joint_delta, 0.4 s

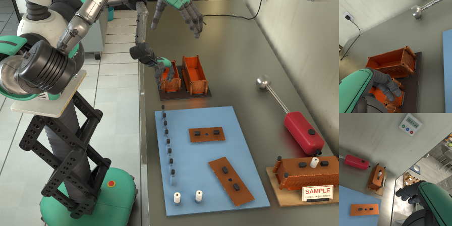R joints 123 34 -73 83 -96 103 -132, 480 -131 578, 0 0 -100, 100 0 0, 96, tips 15 -12 123, 21 106 124, 4 106 125, -13 107 122, -28 104 102. L joints 88 51 -105 128 49 -105 131, 386 202 142, 1 4 -100, -61 -79 -4, 36, tips 15 -21 124, 24 -72 126, 7 -73 125, -10 -40 66, -22 -39 59. Torso joints 385. Base. Camera 596 -900 990, -12 72 -68, 98 18 1

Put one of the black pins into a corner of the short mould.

R501499500499500500500500 L490372497454469577415501t500500500i500499499m500500500r500500500l500500500 B500500500
